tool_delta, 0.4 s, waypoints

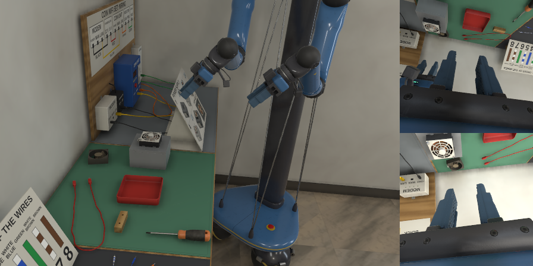R -26 463 1217, -64 77 -5, 7 0 -100, 34. L 207 433 1104, -71 71 0, -1 0 -100, 34. Base. Camera 805, 3 46 89, 100 -6 0

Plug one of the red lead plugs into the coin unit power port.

R500501501500500500500 L500502501500500500500 B557588422
